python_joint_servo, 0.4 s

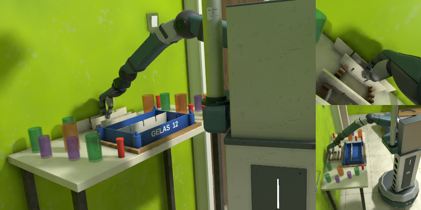R joints -74 63 62 10 2, 260 747 51, 2 14 -99, 30 94 14, 0, tips 15 40 125, 21 54 126, 4 55 125. Torso joints 612. Base. Camera -997 -59 411, 89 39 -22, 39 -92 -8
arm.servo_j([-1.289, 1.105, 1.077, 0.175, 0.029])
arm.gripper.move(0.000)
arm.move_thumb(0.015, 0.040, 0.125)
arm.move_index(0.021, 0.054, 0.126)
arm.move_middle(0.004, 0.055, 0.125)
torso.move(0.612)
base.move(0.000, 0.000, 0.000)

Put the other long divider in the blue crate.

arm.servo_j([-1.290, 1.057, 1.109, 0.192, 0.029])
arm.move_thumb(0.016, 0.051, 0.121)
arm.move_index(0.021, 0.046, 0.123)
arm.move_middle(0.004, 0.052, 0.124)
